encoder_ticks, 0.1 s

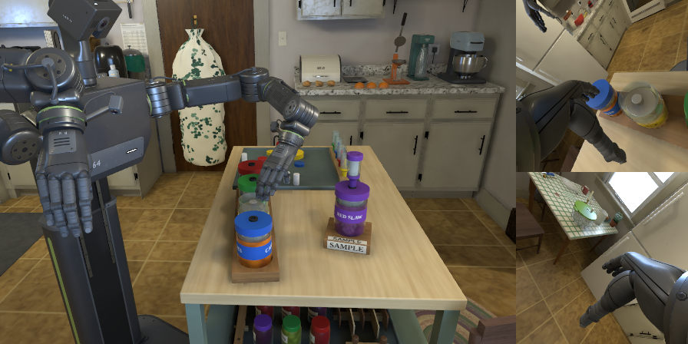R joints 157 55 -140 118 86 -81 88, 478 -309 1185, 0 0 -100, 79 -62 0, 81, tips 13 -10 103, 18 89 104, 3 90 105, -11 90 102, -24 88 86. L joints 99 49 -102 89 129 -66 -66, 514 165 1029, 0 0 -100, 11 99 0, 81, tips 12 18 99, 18 -97 100, 3 -98 101, -11 -98 97, -23 -95 81. Torso joints 746. Base. Camera 957 -577 1447, -51 77 -39, 84 54 -2
3829,2668,453,3388,3031,1122,3053,81,13,-10,103,18,89,104,3,90,105,-11,90,102,-24,88,86,3170,2603,884,3061,3518,1296,1300,81,12,18,99,18,-97,100,3,-98,101,-11,-98,97,-23,-95,81,746,0,0,2048

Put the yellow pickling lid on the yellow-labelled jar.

3829,2668,453,3387,3031,1121,3053,81,13,-10,103,18,89,104,3,90,105,-11,90,102,-24,88,86,3178,2731,867,3104,3479,1333,1357,81,12,19,99,18,-97,100,3,-98,101,-11,-98,97,-23,-96,80,746,0,0,2048
